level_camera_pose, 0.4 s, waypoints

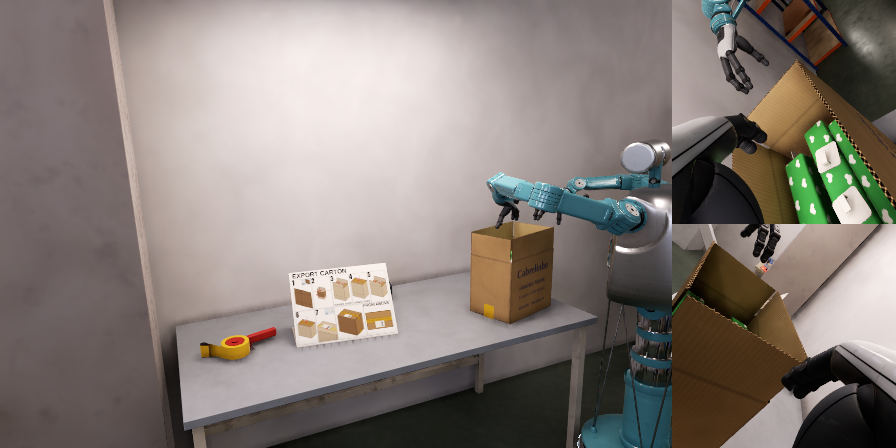R 990 480 2117, -27 96 -6, -95 -27 -15, 96, tips 16 -12 123, 24 106 124, 6 107 126. L 693 435 1856, -8 99 13, -71 3 -70, 96, tips 15 36 106, 21 -130 107, 4 -130 108. Base. Camera 1607, -1 21 98, 100 5 0
R747620779473596494405473485096t500500500i500500500m500500500 L673609714492599513429503430096t500500500i500500500m500500500 B500500500

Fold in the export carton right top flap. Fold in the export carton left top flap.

R739626781471595491409470473096t500500501 L669613716490599514418500442096i500499500
